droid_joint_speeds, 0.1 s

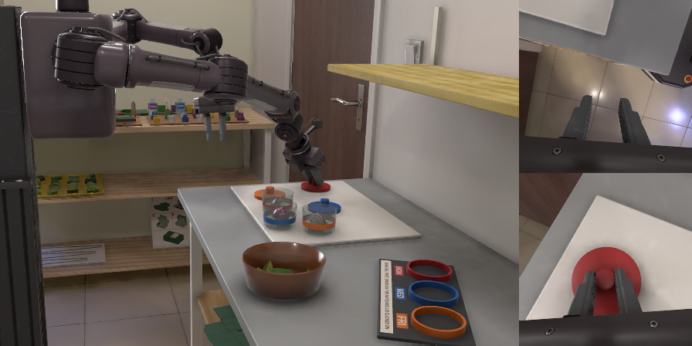R joints 83 -4 -107 45 -40 -7 112, 695 100 36, 50 28 -82, 50 -87 0, 22. L joints 116 67 -117 114 -74 14 56, 439 273 135, 3 -19 -98, -99 -17 1, 31. Torso joints 698. Base. Camera 95 -1468 490, 26 93 -25, 97 -26 2

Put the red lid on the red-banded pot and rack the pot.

[0.08, 0.07, 0.06, 0.13, -0.08, -0.03, 0.03, 0.88, 0.00, 0.00, 0.00, 0.00, 0.00, 0.00, 0.00, 0.72, 0.001, 0.000, 0.000, 0.00]
